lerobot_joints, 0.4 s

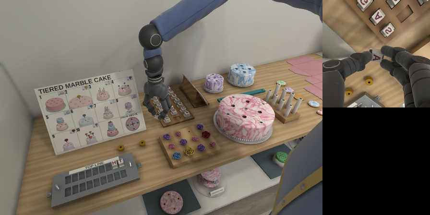R joints 95 47 -117 110 -67 -5 -38, 679 -292 945, -1 -1 -100, -99 -17 1, 16, tips 0 -20 176, 15 18 177, -15 19 178. Torso joints 852. Camera 244 271 1563, 46 -62 -64, -82 -57 -3
{"j1.pos": 95.3, "j2.pos": 46.7, "j3.pos": -117.5, "j4.pos": 110.4, "j5.pos": -67.2, "j6.pos": -4.6, "j7.pos": -37.6, "grip.pos": 10, "thumb_x.pos": 0.0, "thumb_y.pos": -19.6, "thumb_z.pos": 176.4, "index_x.pos": 15.2, "index_y.pos": 17.8, "index_z.pos": 177.4, "middle_x.pos": -15.2, "middle_y.pos": 19.1, "middle_z.pos": 178.2, "t1.pos": 852.0}

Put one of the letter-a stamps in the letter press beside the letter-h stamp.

{"j1.pos": 96.1, "j2.pos": 36.8, "j3.pos": -118.9, "j4.pos": 111.0, "j5.pos": -65.5, "j6.pos": -4.2, "j7.pos": -74.6, "grip.pos": 0, "thumb_x.pos": 0.0, "thumb_y.pos": -14.0, "thumb_z.pos": 174.6, "index_x.pos": 15.2, "index_y.pos": 14.9, "index_z.pos": 176.6, "middle_x.pos": -15.2, "middle_y.pos": 14.2, "middle_z.pos": 176.0, "t1.pos": 855.4}
